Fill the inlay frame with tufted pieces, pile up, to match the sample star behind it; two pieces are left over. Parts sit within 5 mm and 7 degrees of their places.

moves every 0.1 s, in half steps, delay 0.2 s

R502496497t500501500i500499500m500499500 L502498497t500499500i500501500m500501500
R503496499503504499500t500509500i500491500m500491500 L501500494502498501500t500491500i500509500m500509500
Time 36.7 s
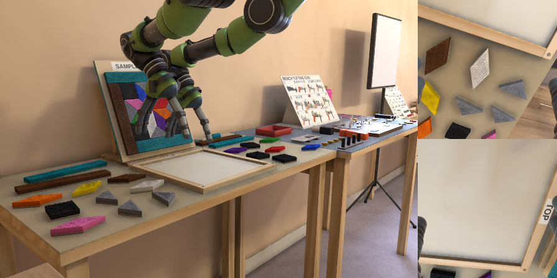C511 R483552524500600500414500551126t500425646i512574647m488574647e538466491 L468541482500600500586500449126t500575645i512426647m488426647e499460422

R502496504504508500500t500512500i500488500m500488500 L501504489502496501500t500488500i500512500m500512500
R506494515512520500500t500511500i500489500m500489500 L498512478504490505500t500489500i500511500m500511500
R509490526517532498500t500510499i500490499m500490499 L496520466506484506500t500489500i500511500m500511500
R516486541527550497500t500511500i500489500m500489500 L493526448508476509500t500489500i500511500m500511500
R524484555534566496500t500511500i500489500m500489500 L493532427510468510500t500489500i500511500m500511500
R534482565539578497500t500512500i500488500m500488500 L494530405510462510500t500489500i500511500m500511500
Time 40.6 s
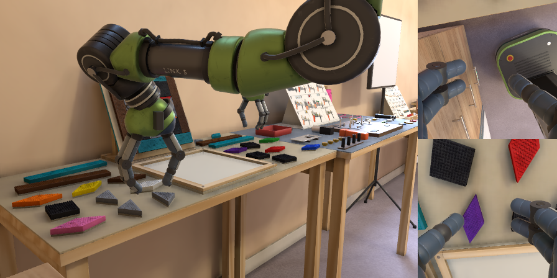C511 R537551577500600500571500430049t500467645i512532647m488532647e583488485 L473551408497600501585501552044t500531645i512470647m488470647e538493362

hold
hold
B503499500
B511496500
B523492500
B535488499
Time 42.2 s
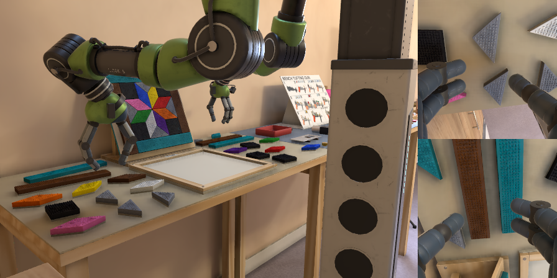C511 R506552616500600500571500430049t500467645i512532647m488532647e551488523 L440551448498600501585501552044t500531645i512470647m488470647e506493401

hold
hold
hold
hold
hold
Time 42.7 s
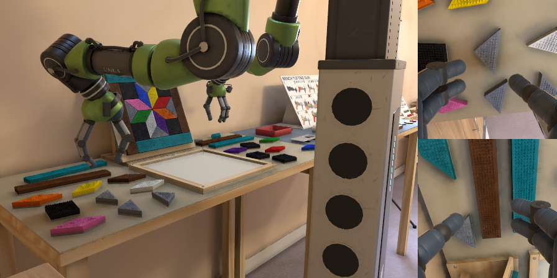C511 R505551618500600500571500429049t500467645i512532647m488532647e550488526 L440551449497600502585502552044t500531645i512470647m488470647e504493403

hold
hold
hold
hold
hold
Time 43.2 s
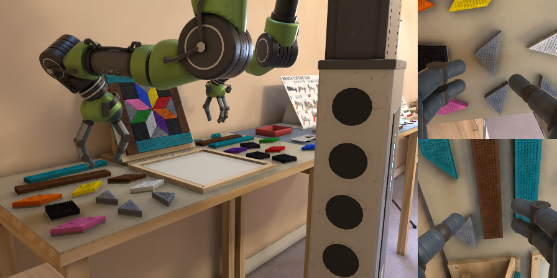C511 R504552619500600500571500430049t500467645i512532647m488532647e549488526 L439551450497600501585501552044t500531645i512470647m488470647e504493404

hold
hold
R505500503
R511502509
R520510514
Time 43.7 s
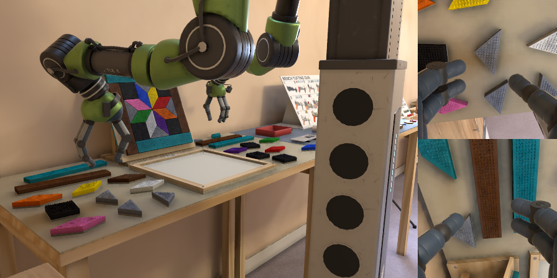C511 R504551618500600500571500430049t500467645i512532647m488532647e549488526 L439551450497600501585501552044t500531645i512470647m488470647e504493404

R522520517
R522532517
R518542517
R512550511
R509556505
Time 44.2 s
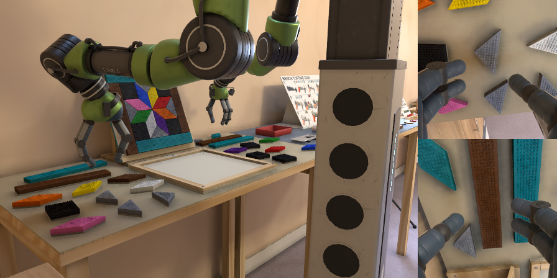C511 R508556622500600500571500430049t500467645i512532647m488532647e549487529 L439551450497600501585501552044t500531645i512470647m488470647e504493404

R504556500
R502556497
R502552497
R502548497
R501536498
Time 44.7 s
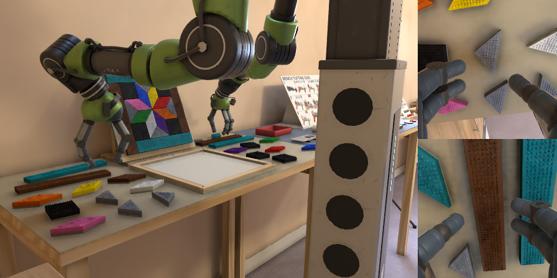C511 R509567623500600500571500429049t500467645i512532647m488532647e549486532 L439551450497600501585501552044t500531645i512470647m488470647e504493404

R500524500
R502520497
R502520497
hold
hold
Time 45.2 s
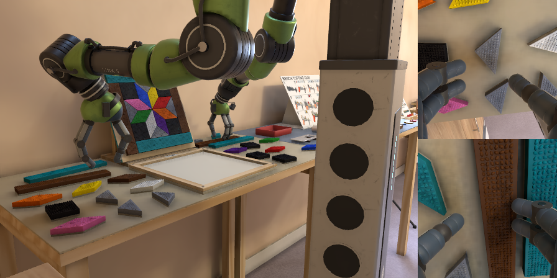C511 R509570623501600500571499429049t500467645i512533646m488533646e548484535 L439551449497600502585501552044t500531645i512470647m488470647e503493404

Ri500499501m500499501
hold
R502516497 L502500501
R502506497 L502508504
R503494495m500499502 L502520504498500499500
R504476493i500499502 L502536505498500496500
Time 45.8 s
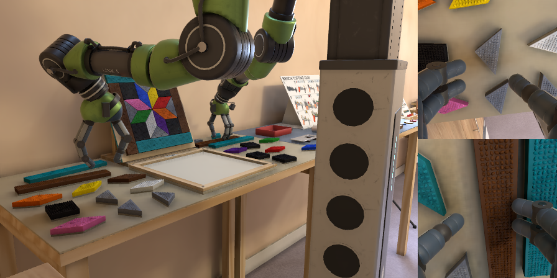C511 R509570623501600499571498429049t500467645i512533646m488533646e548484535 L439552450497600502585501552044t500531645i512470647m488470647e503493404

R504460489m500499501 L502546505
R505456482502500504500i500499500 L501546503498502496500
R507464476i500500499m500500499 L502540501
R508480474
R506492481502502501500
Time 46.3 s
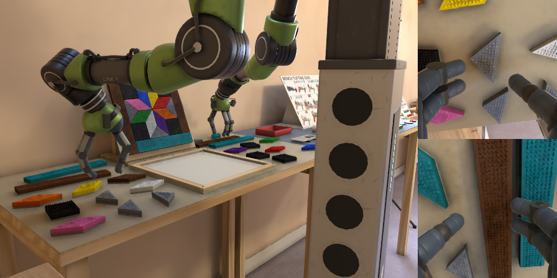C511 R509565621500600500571500430048t500467645i512532647m488532647e550487529 L439560451500600500586500551044t500531645i512470647m488470647e501493405

L500504500
hold
hold
hold
hold
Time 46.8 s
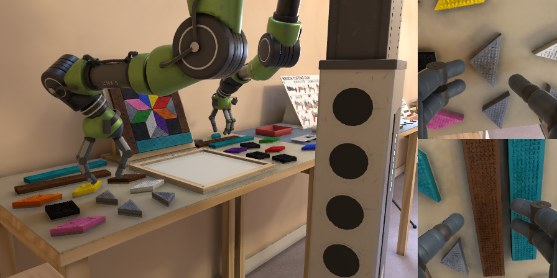C511 R510564619499600501570501429049t500467645i512532647m488532647e551488527 L439561451500600500586500551044t500531645i512470647m488470647e501493405

R494502494
R486504492
R476508489
R470512488498500499500
R476518489
R486520492
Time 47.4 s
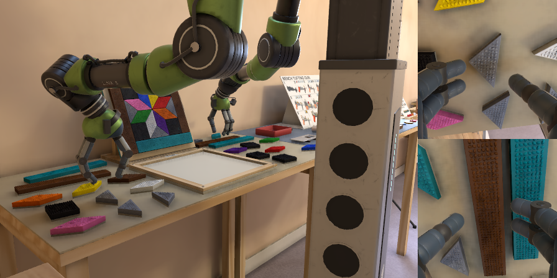C511 R508565618499600501570501429049t500467645i512532647m488532647e550488527 L439561451500600500586500551044t500531645i512470647m488470647e501493405

R496522495
R499520497
R501516498
R500512500
R496506502
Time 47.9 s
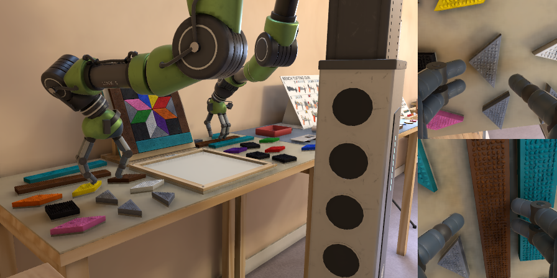C511 R505569617500600500570500429049t500467645i512532647m488532647e549487528 L439561451500600500586500551044t500531645i512470647m488470647e501493405

R494502506
R491498508
R491498508
R492498507
R494498506
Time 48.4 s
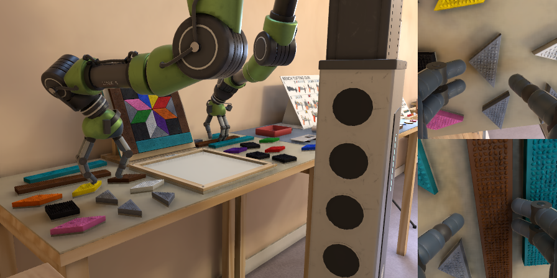C511 R504571618500600500570500429049t500467645i512533647m488533647e547486530 L439561451500600500586500551044t500531645i512470647m488470647e501493405

R500500500
R503500495
R507502492
R508506491
R507508492
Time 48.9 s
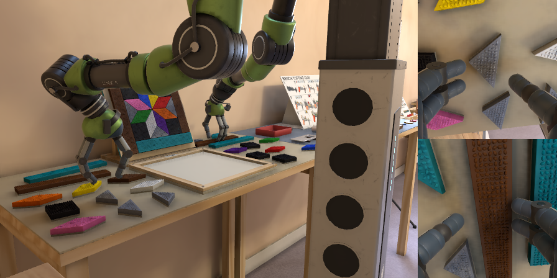C511 R503571619500600500570500429049t500467645i512533647m488533647e547486531 L439561451500600500586500551044t500531645i512470647m488470647e501493405

R503510495
hold
hold
hold
hold
